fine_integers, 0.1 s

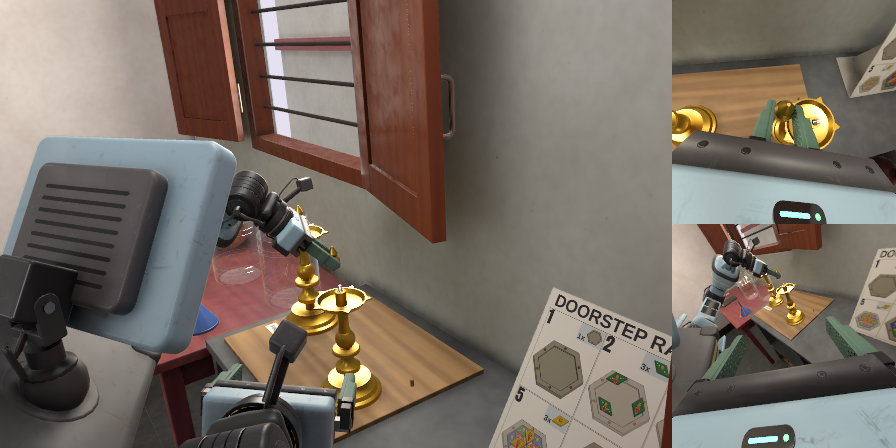R 405 -57 361, 20 94 -28, 96 -24 -11, 110. L 499 458 272, 69 2 -72, 3 -100 0, 25. Base. Camera 420 -587 718, 9 94 -34, 99 -12 -9
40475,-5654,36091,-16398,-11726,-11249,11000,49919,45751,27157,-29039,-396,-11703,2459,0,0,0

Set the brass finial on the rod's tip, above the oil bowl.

40483,-5670,36091,-16396,-11724,-11250,11000,50054,41610,28057,-28909,-899,-11650,1210,2,-1,0
